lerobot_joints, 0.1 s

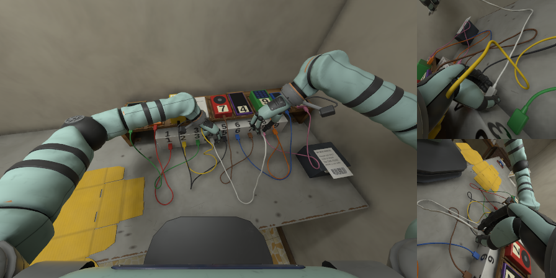R joints 61 69 -43 112 139 -89 -19, 409 -170 193, 0 0 -100, -14 99 0, 8, tips 12 27 104, 20 47 105, 4 49 105. L joints 73 33 -70 80 119 -65 -30, 477 -14 41, 0 0 -100, 15 99 0, 22, tips 18 -25 104, 20 -61 105, 4 -59 106. Torso joints 269. Base. Head 0 48. Camera 122 -1 537, 59 0 -81, 0 -100 0
{"right_j1.pos": 61.4, "right_j2.pos": 68.5, "right_j3.pos": -42.6, "right_j4.pos": 112.0, "right_j5.pos": 139.4, "right_j6.pos": -88.7, "right_j7.pos": -18.9, "right_grip.pos": 10, "right_thumb_x.pos": 12.3, "right_thumb_y.pos": 27.4, "right_thumb_z.pos": 104.3, "right_index_x.pos": 20.4, "right_index_y.pos": 47.2, "right_index_z.pos": 105.4, "right_middle_x.pos": 4.4, "right_middle_y.pos": 48.6, "right_middle_z.pos": 105.1, "left_j1.pos": 72.6, "left_j2.pos": 33.1, "left_j3.pos": -70.3, "left_j4.pos": 80.4, "left_j5.pos": 118.7, "left_j6.pos": -65.3, "left_j7.pos": -29.7, "left_grip.pos": 28, "left_thumb_x.pos": 18.1, "left_thumb_y.pos": -25.0, "left_thumb_z.pos": 104.2, "left_index_x.pos": 20.3, "left_index_y.pos": -61.3, "left_index_z.pos": 105.4, "left_middle_x.pos": 4.4, "left_middle_y.pos": -58.7, "left_middle_z.pos": 105.9, "t1.pos": 268.7, "forward.pos": 0.0, "left.pos": 0.0, "turn_left.pos": 0.0, "pan.pos": -0.1, "tilt.pos": 48.1}

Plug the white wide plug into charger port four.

{"right_j1.pos": 61.5, "right_j2.pos": 68.4, "right_j3.pos": -42.7, "right_j4.pos": 111.9, "right_j5.pos": 139.4, "right_j6.pos": -88.7, "right_j7.pos": -18.8, "right_grip.pos": 0, "right_thumb_x.pos": 15.3, "right_thumb_y.pos": 43.4, "right_thumb_z.pos": 98.3, "right_index_x.pos": 17.5, "right_index_y.pos": 37.3, "right_index_z.pos": 101.5, "right_middle_x.pos": 4.4, "right_middle_y.pos": 41.6, "right_middle_z.pos": 101.1, "left_j1.pos": 72.5, "left_j2.pos": 33.1, "left_j3.pos": -70.2, "left_j4.pos": 80.1, "left_j5.pos": 118.9, "left_j6.pos": -65.4, "left_j7.pos": -29.9, "left_grip.pos": 35, "left_thumb_x.pos": 12.0, "left_thumb_y.pos": -19.6, "left_thumb_z.pos": 104.2, "left_index_x.pos": 19.6, "left_index_y.pos": -60.9, "left_index_z.pos": 104.8, "left_middle_x.pos": 5.0, "left_middle_y.pos": -59.4, "left_middle_z.pos": 105.2, "t1.pos": 268.7, "forward.pos": 0.1, "left.pos": -0.1, "turn_left.pos": 0.0, "pan.pos": -0.1, "tilt.pos": 48.0}
